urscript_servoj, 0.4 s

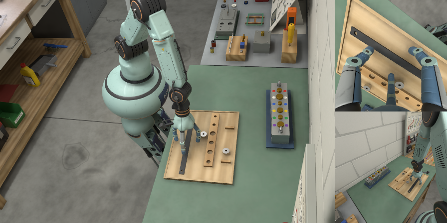R joints 43 30 128 -37 11 -100, 272 -320 47, 0 -23 -97, -5 97 -23, 91, tips 0 -54 153, 46 27 152, -46 27 152. Torso joints 318. Base. Camera 614 -1221 1270, -27 63 -72, 96 23 -16
servoj([0.7520, 0.5300, 2.2376, -0.6439, 0.1965, -1.7381])
rq_move(92)
set_thumb([0.000, -0.054, 0.153])
set_index([0.046, 0.027, 0.152])
set_middle([-0.046, 0.027, 0.152])
set_torso([0.318])
set_base([0.000, 0.000, 0.0000])

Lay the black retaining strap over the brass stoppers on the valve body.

servoj([0.7517, 0.5356, 2.2370, -0.6587, 0.1925, -1.7228])
rq_move(85)
set_thumb([0.000, -0.053, 0.147])
set_index([0.054, 0.032, 0.147])
set_middle([-0.054, 0.031, 0.147])
set_base([0.000, 0.000, -0.0001])
